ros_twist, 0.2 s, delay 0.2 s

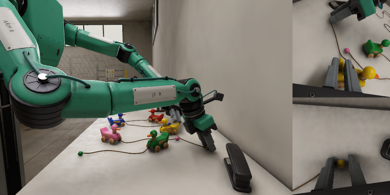R 722 -268 867, 44 8 -89, 17 -99 -1, 25. L 667 -82 905, -4 -89 -46, -92 -15 37, 11. Camera 454 -798 1106, 11 98 -14, 99 -11 -1

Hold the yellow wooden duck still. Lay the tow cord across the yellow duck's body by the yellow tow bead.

right_twist: {linear: {x: 0.000, y: 0.000, z: 0.000}, angular: {x: 0.00, y: 0.00, z: 0.00}}
right_gripper: {position: 0.030}
left_twist: {linear: {x: 0.001, y: -0.002, z: -0.002}, angular: {x: -0.01, y: 0.02, z: 0.00}}
left_gripper: {position: 0.034}
